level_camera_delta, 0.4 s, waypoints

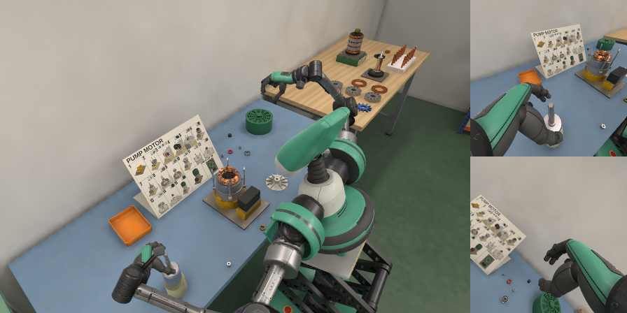R 127 653 1133, -38 91 18, -82 -42 40, 37, tips 15 21 124, 24 73 125, 6 73 126, -10 40 66, -21 39 60. L -243 859 482, 45 84 30, 56 0 -83, 75, tips 15 -2 124, 24 -92 126, 6 -92 125, -10 -40 66, -22 -39 60. Base. Camera 1056, -2 66 75, 100 3 0

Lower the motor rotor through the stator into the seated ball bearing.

R500500501500500500501t500500500i500500500r500500500l500500500 L502574497500500501499t500500501i500500500m500499500r500500499l500500500 B500500500
